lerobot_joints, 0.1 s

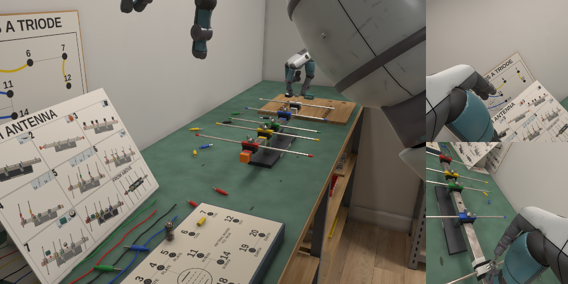R joints 70 73 -60 110 86 -48 -13, 644 -333 151, 2 4 -100, 71 70 4, 16, tips 22 32 153, 23 81 154, 9 55 80. L joints 34 58 28 114 69 -78 1, 625 547 453, 42 -7 -91, -89 16 -42, 119, tips 21 14 152, 30 -130 154, 6 -130 154. Torso joints 510. Base. Camera 286 1056 498, 42 -83 -37, -89 -45 0
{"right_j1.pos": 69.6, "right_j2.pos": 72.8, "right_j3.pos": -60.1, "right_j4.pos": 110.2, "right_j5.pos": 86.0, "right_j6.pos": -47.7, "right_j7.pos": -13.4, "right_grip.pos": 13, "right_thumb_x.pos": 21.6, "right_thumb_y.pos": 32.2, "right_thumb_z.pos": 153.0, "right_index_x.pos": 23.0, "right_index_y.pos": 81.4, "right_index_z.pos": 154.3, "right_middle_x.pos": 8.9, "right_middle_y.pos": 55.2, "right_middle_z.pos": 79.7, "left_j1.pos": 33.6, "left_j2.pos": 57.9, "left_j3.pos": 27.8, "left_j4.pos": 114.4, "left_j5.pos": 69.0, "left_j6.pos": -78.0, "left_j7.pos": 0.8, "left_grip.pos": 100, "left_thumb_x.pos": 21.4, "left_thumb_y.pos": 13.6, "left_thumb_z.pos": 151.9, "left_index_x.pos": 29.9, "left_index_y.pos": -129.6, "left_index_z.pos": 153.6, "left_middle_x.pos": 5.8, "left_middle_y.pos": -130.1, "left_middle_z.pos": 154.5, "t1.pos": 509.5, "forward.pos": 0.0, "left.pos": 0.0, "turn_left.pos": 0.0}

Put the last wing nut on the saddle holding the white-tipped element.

{"right_j1.pos": 69.6, "right_j2.pos": 72.9, "right_j3.pos": -60.2, "right_j4.pos": 110.4, "right_j5.pos": 85.1, "right_j6.pos": -47.6, "right_j7.pos": -12.4, "right_grip.pos": 1, "right_thumb_x.pos": 22.6, "right_thumb_y.pos": 43.3, "right_thumb_z.pos": 150.1, "right_index_x.pos": 24.9, "right_index_y.pos": 71.5, "right_index_z.pos": 152.2, "right_middle_x.pos": 8.9, "right_middle_y.pos": 55.3, "right_middle_z.pos": 79.6, "left_j1.pos": 33.6, "left_j2.pos": 57.8, "left_j3.pos": 27.8, "left_j4.pos": 114.5, "left_j5.pos": 69.0, "left_j6.pos": -78.0, "left_j7.pos": 0.8, "left_grip.pos": 100, "left_thumb_x.pos": 21.4, "left_thumb_y.pos": 13.5, "left_thumb_z.pos": 151.9, "left_index_x.pos": 29.9, "left_index_y.pos": -129.6, "left_index_z.pos": 153.6, "left_middle_x.pos": 5.8, "left_middle_y.pos": -130.1, "left_middle_z.pos": 154.5, "t1.pos": 509.5, "forward.pos": 0.0, "left.pos": 0.1, "turn_left.pos": 0.0}
